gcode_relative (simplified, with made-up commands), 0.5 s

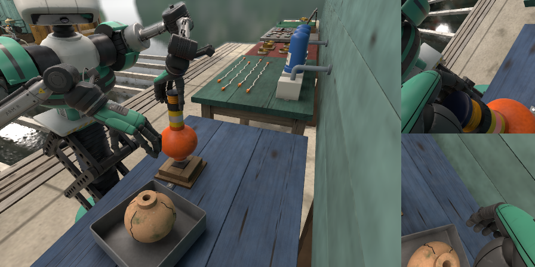R 491 -169 1009, 1 1 -100, 82 57 1, 80, tips 15 -1 124, 21 95 126, 3 94 126, -12 95 121, -27 94 107. L 427 81 1024, 0 1 -100, 91 -40 0, 65, tips 15 -7 125, 21 -86 126, 4 -87 126, -13 -87 121, -28 -89 109. Base. Camera 868 -473 1335, -45 72 -53, 86 51 -3

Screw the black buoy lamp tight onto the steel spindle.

T2 G91 G1 X-2.1 Y-0.3 Z0.1 A0.0 B0.0 C56.9 S65.9
